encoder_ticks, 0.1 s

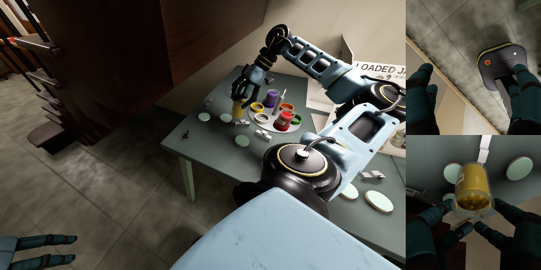R joints 77 111 -64 95 -57 93 23, 339 -511 137, 26 41 -88, -84 54 0, 50, tips 19 -33 131, 19 33 131, -19 8 125, -19 -8 125. L joints 87 58 -78 129 -85 98 -39, 364 178 50, 0 0 -100, -34 -94 0, 112, tips 19 66 131, 19 -66 131, -19 -66 131, -19 66 131. Torso joints 519. Base. Head -47 46. Camera 107 -60 440, 47 -51 -72, -73 -68 0
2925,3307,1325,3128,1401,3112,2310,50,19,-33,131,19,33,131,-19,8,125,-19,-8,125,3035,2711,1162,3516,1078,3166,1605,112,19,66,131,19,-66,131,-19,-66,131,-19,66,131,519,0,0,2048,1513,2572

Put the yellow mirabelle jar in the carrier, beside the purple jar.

2898,3288,1327,2960,1366,3121,2264,36,19,-15,127,19,5,123,-19,8,125,-19,-8,125,3035,2711,1162,3516,1078,3166,1604,112,19,66,131,19,-66,131,-19,-66,131,-19,66,131,519,0,0,2048,1515,2572
